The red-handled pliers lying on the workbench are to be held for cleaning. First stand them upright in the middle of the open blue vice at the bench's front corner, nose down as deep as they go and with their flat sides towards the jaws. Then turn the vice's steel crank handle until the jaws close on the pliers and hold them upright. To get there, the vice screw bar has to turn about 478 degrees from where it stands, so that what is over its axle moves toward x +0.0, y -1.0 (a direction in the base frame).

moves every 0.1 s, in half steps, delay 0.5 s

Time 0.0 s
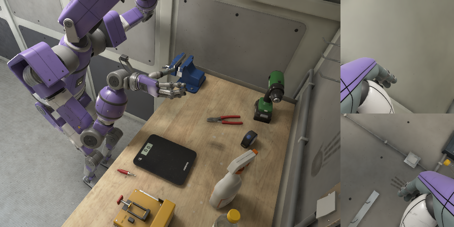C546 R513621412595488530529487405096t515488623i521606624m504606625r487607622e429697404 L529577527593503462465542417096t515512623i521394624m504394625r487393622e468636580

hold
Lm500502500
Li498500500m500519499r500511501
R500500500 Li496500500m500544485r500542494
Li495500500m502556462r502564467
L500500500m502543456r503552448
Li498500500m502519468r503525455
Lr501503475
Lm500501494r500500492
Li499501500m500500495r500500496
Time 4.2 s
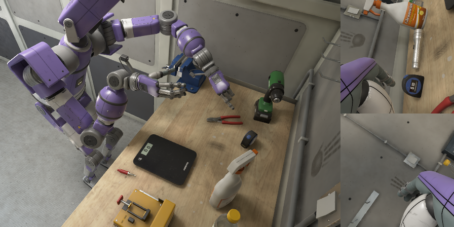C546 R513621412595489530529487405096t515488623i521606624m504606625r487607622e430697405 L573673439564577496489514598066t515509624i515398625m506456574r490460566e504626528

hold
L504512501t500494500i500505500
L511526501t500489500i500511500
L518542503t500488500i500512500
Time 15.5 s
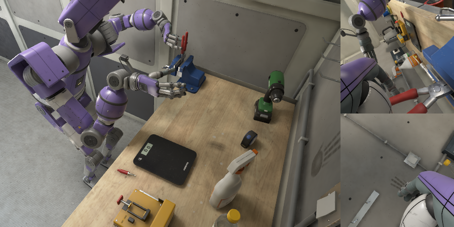C546 R513621412595489530529487405096t515488623i521606624m504606625r487607622e430698405 L523652518588518456545501590030t516484625i516424626m506455562r490457556e428660589

L500504500
hold
hold
L500504500
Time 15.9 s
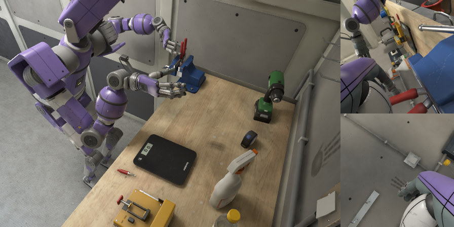C546 R513621412595489530529487405096t515488623i521606624m504606625r487607622e430698405 L523659518588518456545501589030t516484625i516424626m506455562r490457556e426663588

L500506500
hold
hold
Lt502479496i502520495
L502502501t501493499i501507499
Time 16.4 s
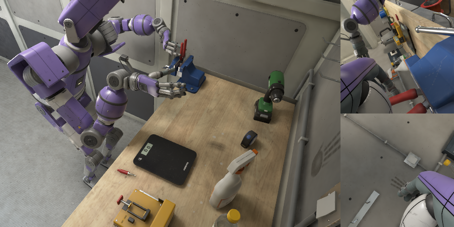C546 R513621412595488530529487405096t515488623i521606624m504606625r487607622e430698405 L522659518588518456545501589030t515484624i516424625m506455562r490457556e426663588

Lt500501500i500499500
L500500500t500502500
Lt500502500i500499500
Lt500502500i500498500
Lt501505500i501495500m500501502r500501502
Lt501508500i501490500m500502506r500501505
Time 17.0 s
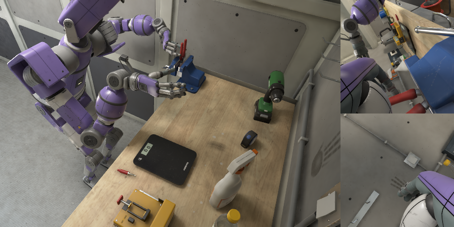C546 R513621412595489530529487405096t515488623i521606624m504606625r487607622e430698405 L523659518588518456545501589032t514485624i515423625m506455562r490457556e426663588

Lt501506500i500492500m500502507r500503506
Lm500501507r500502506
Lm500500506r500501505
Lr500500504
R501500504498498501500t500502501i500498501m500497500r500497500 Lt500496500i500503500m500500503
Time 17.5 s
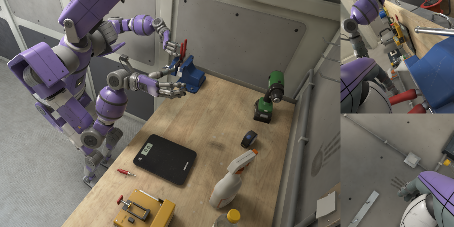C546 R513621412595489530529487405096t515488623i521606624m504606625r487607622e430698405 L522659518588518456545501589040t514491624i515417626m506456565r490458558e426663588

R499498519488494502500t500508501i500492501m500492500r500492500e495488470 L500502500t500495500i500505500
R501496539476488503500m500499500r500495500e494474439 L502504499
R503496564462480505500t500507502i500496501m500497500r500493500e497454413 L502508499t500499500i500501500
R505496580454474506500t500502500i500499500m500498500r500498500e505446419 L502510501t500495500i500505500m500500499r500500499
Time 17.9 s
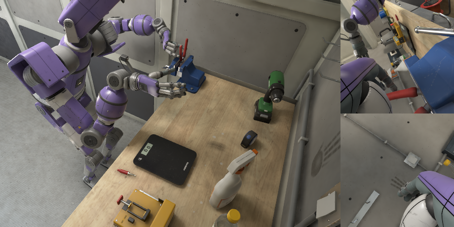C546 R513621412595489530529487405096t515488623i521606624m504606625r487607622e430698405 L522659518588518456545501589046t515495624i515412625m506457572r490460564e426663588

R506500588450470507500t500504500i500496500m500495500r500495500 L501512502t501490500i501510500m500500497r500500497
R507502592447470505500t500502499i500497499m500495500 L501512502t501488500i501512500
R509504591447470503500t500502500i500498500m500495500 Lt501487499i501513499m500500497r500500497
R509508593447468503500t500503500i500499500m500498500e526436467 Lt501487498i501512498m500500497r500500497
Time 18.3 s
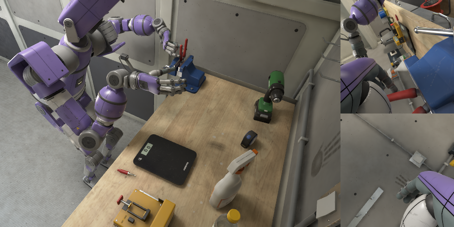C546 R513621418593494537535476409090t515495624i521598625m504602625r488600622e429692394 L523660518588518456545501589040t515492624i515416625m506457574r490460566e426663588

R509510593449470503500t500501500i500499500m500498500e529430472 Lt500488498i500511498m500500497
R509510593448470501500t500503500i500498500 Lt500494499i500505499m500500497r500500497
R511510593448468501500t500498500i500501500 Lt500496500i500503500m500500497r500499498
R511510591450470500500i500501500 Lt500495500i500504500m500500497r500499498
